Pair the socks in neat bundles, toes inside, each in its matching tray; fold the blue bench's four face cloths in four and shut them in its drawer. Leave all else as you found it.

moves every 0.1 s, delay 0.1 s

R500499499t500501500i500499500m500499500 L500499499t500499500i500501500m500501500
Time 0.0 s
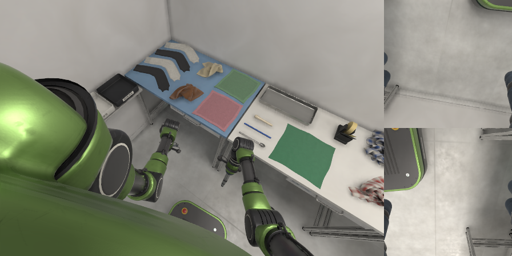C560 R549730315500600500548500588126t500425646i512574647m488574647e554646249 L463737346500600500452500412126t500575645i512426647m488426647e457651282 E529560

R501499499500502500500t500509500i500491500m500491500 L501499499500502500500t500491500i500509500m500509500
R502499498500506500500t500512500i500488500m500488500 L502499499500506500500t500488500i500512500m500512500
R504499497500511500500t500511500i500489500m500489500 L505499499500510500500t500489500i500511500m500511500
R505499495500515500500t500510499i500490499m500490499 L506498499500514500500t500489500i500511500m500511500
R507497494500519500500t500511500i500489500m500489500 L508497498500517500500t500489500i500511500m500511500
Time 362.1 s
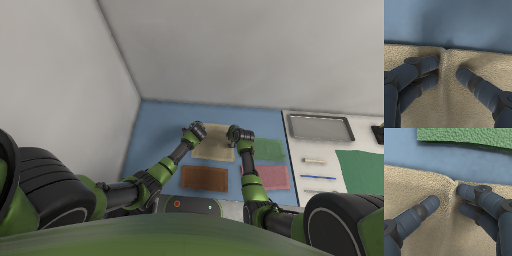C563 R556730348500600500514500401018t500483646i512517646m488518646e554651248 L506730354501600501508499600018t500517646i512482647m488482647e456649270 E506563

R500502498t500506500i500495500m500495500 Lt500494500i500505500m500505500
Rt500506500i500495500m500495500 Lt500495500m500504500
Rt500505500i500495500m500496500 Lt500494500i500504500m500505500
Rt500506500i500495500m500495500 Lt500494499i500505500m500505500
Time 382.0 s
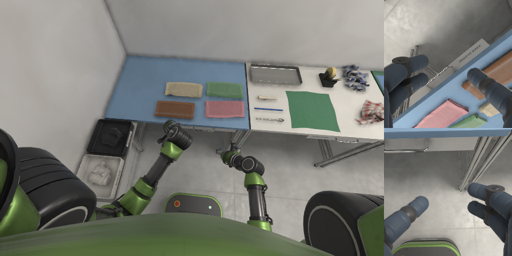C563 R545710328508578563600491497044t500469645i512530646m488530646e551645209 L477691342502597523438483576043t500531646i512470647m488470647e438650244 E506563

R489503509507487479500 L491490511498487497500
R488503510507487479500 L491490511498487498500
R487504511507488479500 L491490511498488498500
R487504512507488479500 L491491512498488498500
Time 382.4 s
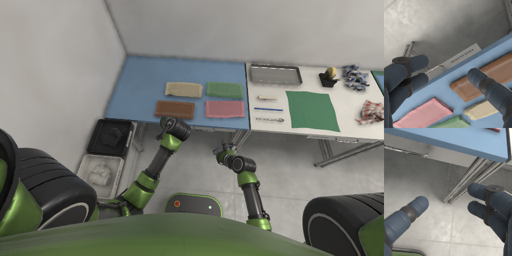C563 R542711332516570570594468510044t500469645i512530646m488530646e556645211 L474688346502598520427487567043t500531646i512470647m488470647e441651249 E506563

R486505512508488479500 L492491512498488498500
R485505513508488479500 L492491512498487499500
R484506513507488479500 L492491511498487499500
R484506514507488479500 L492491511498487499500
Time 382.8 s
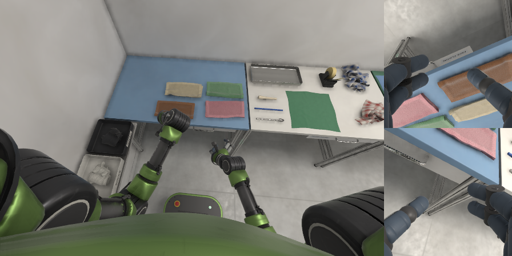C563 R538712336522559578582445518044t500469645i512530646m488530646e560646215 L471686350501598518418491556043t500531646i512470647m488470647e445651254 E506563

R483506514507488479500 L492491512498487498500
R483508514507488479500 L493491512498488498500
R482508515507487479500 L493491512498488498500
R482508516507487479500 L494491511498488498500
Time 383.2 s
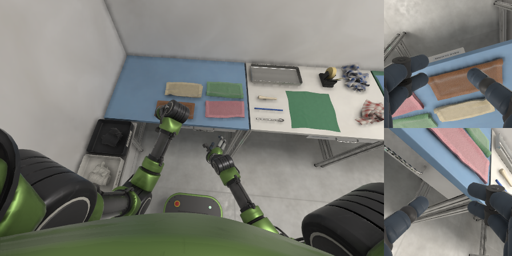C563 R532715342524547585563426523044t500469645i512530646m488530646e562648222 L468683354501599516411494544043t500531646i512470647m488470647e448650261 E506563

R481508516507488479500 L494491511498487498500
R481508517507488479500 L495491512498487498500
R481509517507488479500 L495492512498487499500
R480509518507488479500 L496492513498487499500
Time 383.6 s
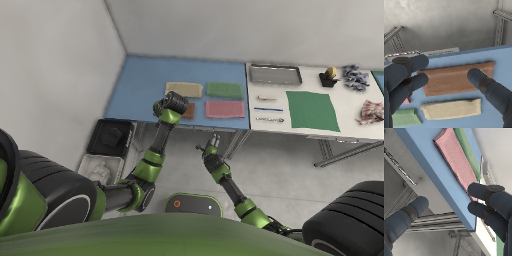C563 R526717347521534592540412524044t500469645i512530646m488530646e561650229 L467680358501599514405497531043t500531646i512470647m488470647e450649267 E506563

R480509518507488479500 L496492512498488499500
R481508517507489481500 L497493511498489498500
R483507515506490483500 L498493510498490498500
R486506512505492486500 L499495508499491499500
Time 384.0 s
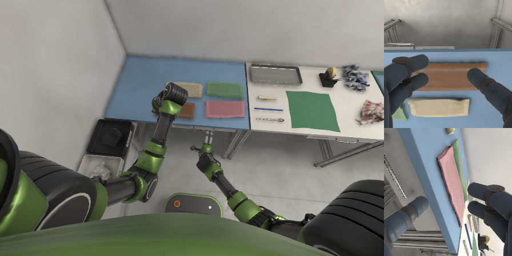C563 R520720353515522596515403520044t500469645i512530646m488530646e557651238 L466678362501599512402499518043t500531646i512470647m488470647e452648274 E506563

R489505509503493489500 L499495506499493499500
R493503506502496493500
hold
hold
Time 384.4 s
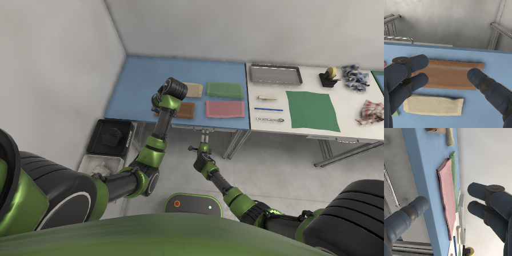C563 R517722357511517598502402517044t500469645i512530646m488530646e553651243 L465677364501599510401500511043t500531646i512470647m488470647e454647278 E506563

hold
hold
R500501499 L500501499
R500506499e500507500 L500506499e500507500
R500514499e500515500 L500514499e500515500
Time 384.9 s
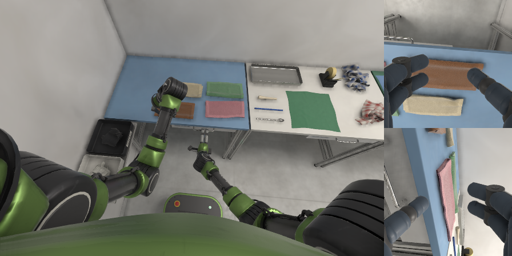C563 R516722357511517598502401517044t500469645i512530646m488530646e553651244 L465677364501599510401500510043t500531646i512470647m488470647e454647279 E506563

R500523499e500523500 L500523499e500523500
R500530499e499527502 L500530499e500527499
R500533499e498528503 L500533499e500528499
R500531499e499528502 L500531499e500528499
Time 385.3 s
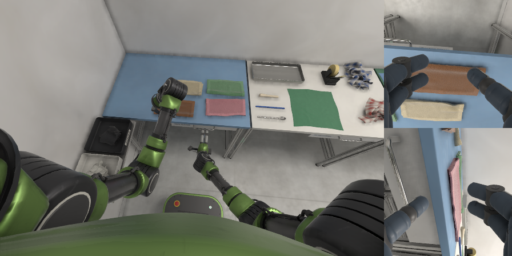C563 R516723357511517598502401517044t500469645i512530646m488530646e552649244 L465678364501599510401500510043t500531646i512470647m488470647e454645279 E506563

R500528499e500528501 L500528499e500528500
R500528499e500528500 L500528499e500528500
R500528499e500528500 L500528499e500528500
R500528499e500528500 L500528499e500528500
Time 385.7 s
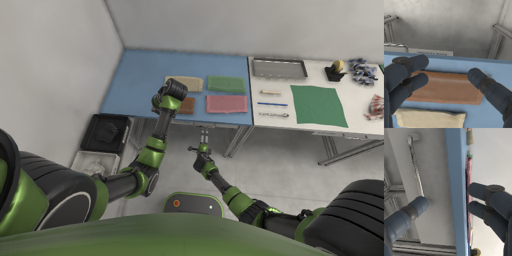C563 R516723357511517598502401517044t500469645i512530646m488530646e552649245 L465679364501599510401500511043t500531646i512470647m488470647e454646278 E506563

R500527499e500528500 L500526499e500528501
R500527499e500528500 L500527499e500528501
R500525499e501528499 L500524499e501528501
R500519499e502527497 L500519499e501526502
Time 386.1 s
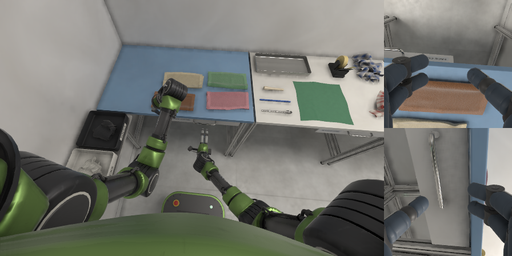C563 R516723357511517598502401517044t500469645i512530646m488530646e552649245 L465679364501599510401500510043t500531646i512470647m488470647e453646278 E506563

R500511499e502518497 L500511499e501518502
hold
hold
hold
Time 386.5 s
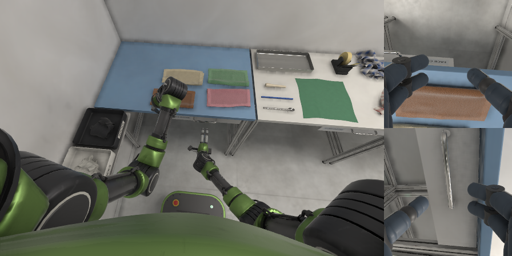C563 R516721357511517598502401517044t500469645i512530646m488530646e553651243 L465677364501599510401500511043t500531646i512470647m488470647e454647279 E506563

R501502512t500503500i500497500m500497500
R502504524501499500500t500505500i500495500m500495500
R503506532
R503506532t500501500i500500501m500499500
R503505529501500500500t500506498i500496499m500495499
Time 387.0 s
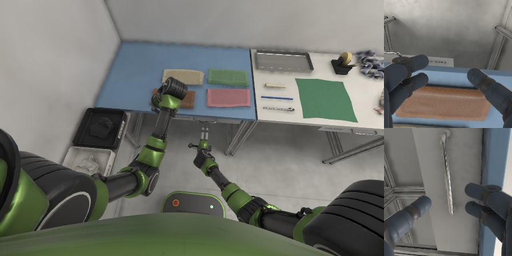C563 R517722363510516598502401516036t500473645i512526646m488526646e550650248 L465677364501599510401500510043t500531646i512470647m488470647e454647279 E506563

R503504526t500501500i500498500m500498500
R502503522t500505499i500495499m500496499
R502502519t500498501i500501500m500501500
R502501517t500499501i500500501
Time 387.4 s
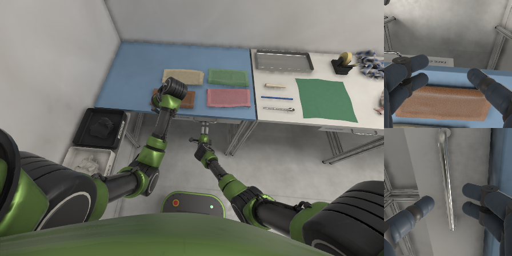C563 R518724372510515598502401515030t500476645i512524646m488523646e546649257 L465677364501599510401500510043t500531646i512470647m488470647e454647279 E506563

R502501515m500501501
R501500512
R501501509
hold
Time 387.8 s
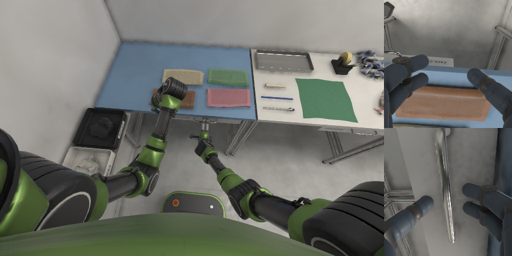C563 R519725377510515598502401515032t500475646i512524647m488524647e544648262 L465677364501599510401500510043t500531646i512470647m488470647e454647279 E506563

hold
R500499500
R500499500
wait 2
Rt500505500i500494500m500495500
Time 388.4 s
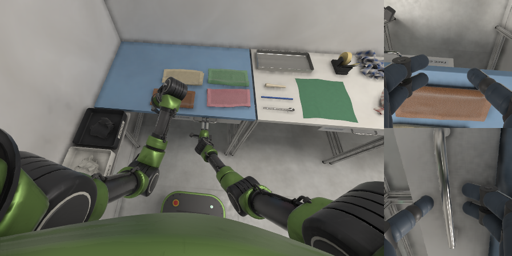C563 R518725379510516598502401515032t500475646i512524647m488524647e543647264 L465677364501599510401500510043t500531646i512470647m488470647e454647279 E506563

hold
Rt500505500i500494500m500495500
Rt500505500i500494500m500495500
Rt500505500i500494500m500495500
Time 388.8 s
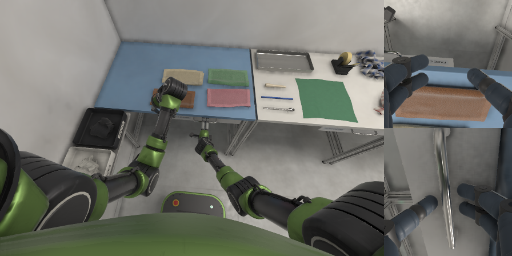C563 R519725379510516598502401515021t500480646i512518647m488519647e543647264 L465677364501599510401500510043t500531646i512470647m488470647e454647279 E506563

Rt500505500i500494500m500495500
Rt500505500i500493499m500494500
Rt500505500i500493499m500494500
Rt500505500i500494500m500494500
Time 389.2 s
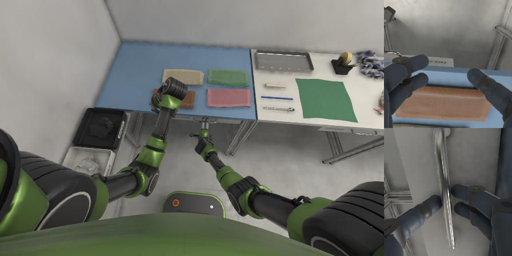C563 R519725379510516598502401515009t500486646i512511647m488513647e543647264 L465677364501599510401500510043t500531646i512470647m488470647e454647279 E506563

Rt500505500i500495500m500494500
Rt500501500i500496500m500494500
Rt500506497i500495498m500496498
Rt500518490i500487493m500488493
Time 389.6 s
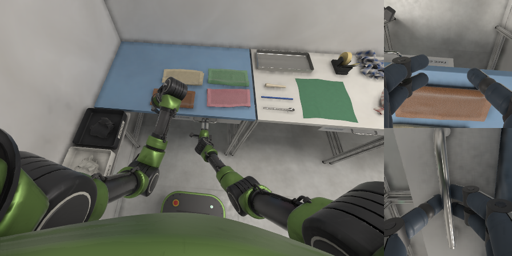C563 R519725379510516598502401515001t500489646i512507647m488507647e543647264 L465677364501599510401500510043t500531646i512470647m488470647e454647278 E506563

Rt500528482i500479487m500480488
Rt500529481i500478487m500479488
Rt500527483
Rt500524485i500482490m500483491
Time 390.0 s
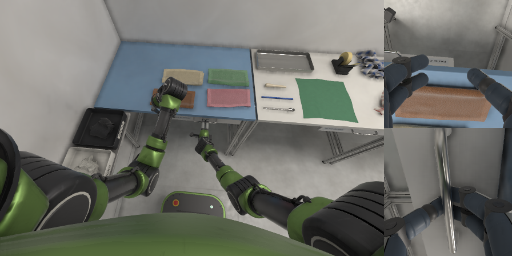C563 R519725379510516598502401516000t500495642i512501644m488502644e543647264 L465677363501599510401500510043t500531646i512470647m488470647e454647278 E506563

Rm500484491
hold
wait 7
R499497493
R499497491
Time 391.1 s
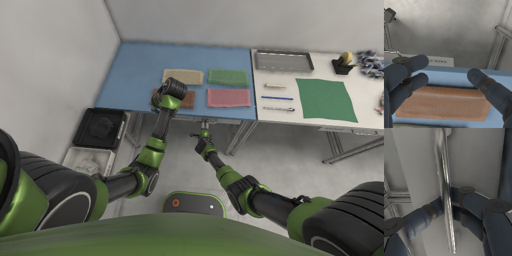C563 R519725379510516598502401515000t500495642i512501644m488502644e543647264 L465677363501599510401500510043t500531646i512470647m488470647e454647277 E506563

R499497489
R499497487
R499497486
R499497484
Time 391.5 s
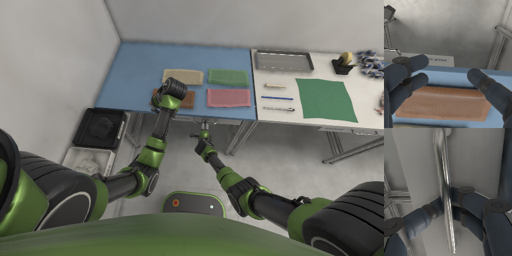C563 R518725377510516598502401516000t500495642i512501644m488501644e544647262 L465677363501599510401500510043t500531646i512470647m488470647e454647277 E506563

R498498484
R498497483
R498497482i500483490m500484491
R498497481
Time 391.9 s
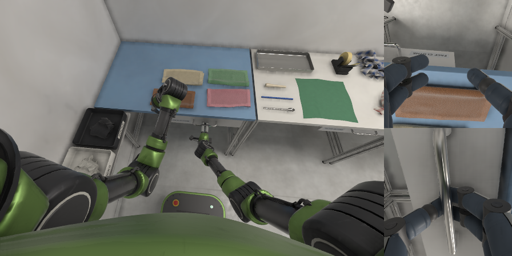C563 R518725374510516598502401516000t500495642i512500644m488501644e545648259 L465677363501599510401500510043t500531646i512470647m488470647e454647278 E506563

R498498479
R498498479
R498497483
hold
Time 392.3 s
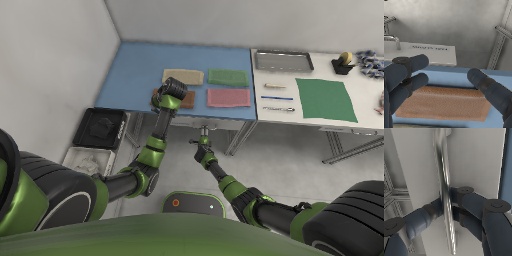C563 R518725368510516598502401516000t500495642i512500644m488500644e547649254 L465677363501599510401500510043t500531646i512470647m488470647e454647278 E506563

hold
hold
hold
R499498492
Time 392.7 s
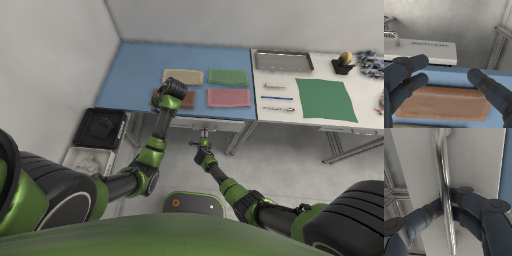C563 R517725366510516598502401516000t500495642i512499644m488500643e548650252 L465677364501599510401500510043t500531646i512470647m488470647e454647278 E506563

R498498486
R498498478
R497498472
R497498467
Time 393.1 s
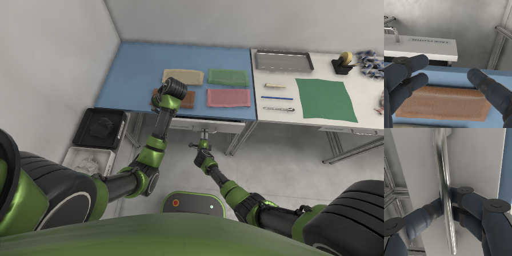C563 R517725362510516598502401516000t500495642i512499644m488500644e549650250 L465677364501599510401500510043t500531646i512470647m488470647e454647278 E506563

R496498464
R496498463m500484490
R496498462t500523486
R496498462499500500500
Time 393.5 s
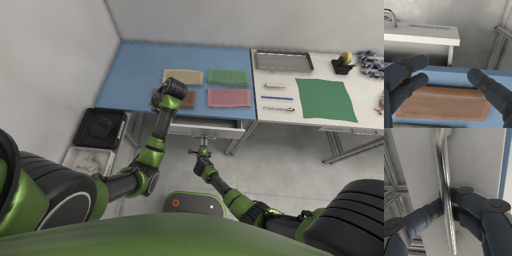C563 R516725352510516598502401516000t500496642i512499644m488500643e553651243 L465677364501599510401500510043t500531646i512470647m488470647e454647278 E506563

R496498462
R496498462
R496498462
R496498462
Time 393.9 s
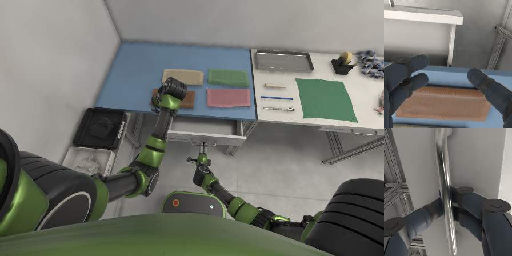C563 R515726341510517598502401517000t500496642i512500644m488500644e558650237 L465677364501599510401500510043t500531646i512470647m488470647e454647278 E506563

R495498462
R495499462
R495499462
R496499465500499500500
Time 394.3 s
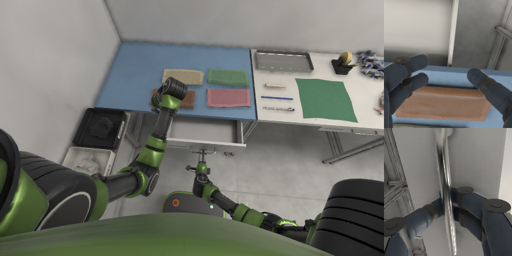C563 R514726329510517598502401517000t500496642i512500644m488500644e563650234 L465677364501599510401500510043t500531646i512470647m488470647e453647278 E506563

R496498468t500523485
R497498474
R497498479500500500500
R498498486
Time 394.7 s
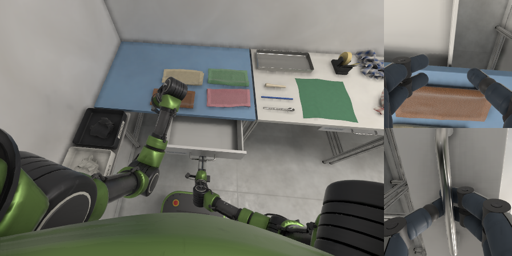C563 R513726320510517598502401517000t500497642i512500644m488500643e568649233 L465677364501599510401500510043t500531646i512470647m488470647e453647279 E506563

hold
hold
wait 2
R499499493
R499499488499500500500
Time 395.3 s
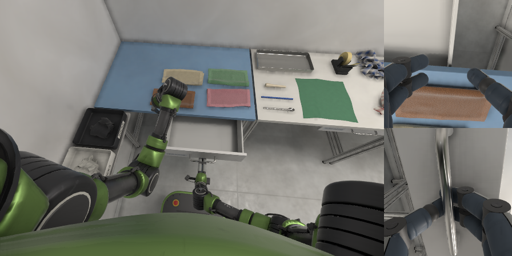C563 R513726318510517598502401517000t500497642i512500644m488500643e570649233 L465677364501599510401500510043t500531646i512470647m488470647e454647279 E506563

R499499484
R500499484498500500500
R500499487
hold
